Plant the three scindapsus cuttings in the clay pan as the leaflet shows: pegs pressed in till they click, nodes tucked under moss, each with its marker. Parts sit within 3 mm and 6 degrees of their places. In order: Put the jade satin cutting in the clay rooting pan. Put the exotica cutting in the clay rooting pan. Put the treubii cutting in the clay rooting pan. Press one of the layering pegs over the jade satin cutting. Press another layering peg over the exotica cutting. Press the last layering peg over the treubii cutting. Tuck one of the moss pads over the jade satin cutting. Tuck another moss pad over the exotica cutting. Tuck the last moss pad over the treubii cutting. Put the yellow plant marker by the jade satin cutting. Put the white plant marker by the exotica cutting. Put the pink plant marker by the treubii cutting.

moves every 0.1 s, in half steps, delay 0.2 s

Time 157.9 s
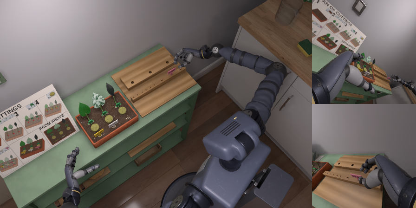C562 R538845492436562455442500581018t515530624i524563625m506563625r490540566l479539559e648801452 L436809349561519577579495439096t515512623i521394624m504394625r487393622l472396602e481857288

R476522482
R481518487
R491510492
hold
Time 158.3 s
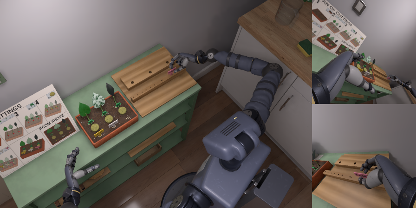C562 R532850489436562455443500582018t515530624i524563625m506563625r490540566l479539559e645804453 L436809349561519577579494439096t515512623i521394624m504394625r487393622l472396602e481857288

hold
Rt500503500i499496500m500497500
Rm500496500
Ri500496500
